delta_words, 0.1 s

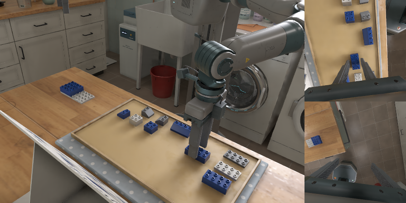R -386 276 1204, 0 100 0, -45 0 89, 128. L 147 480 536, 0 100 1, 62 0 79, 44. Base. Camera 1390, 2 53 85, 100 -4 0

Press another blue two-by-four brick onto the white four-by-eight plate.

R right 0 L down 10 tipaway 0 B500500500
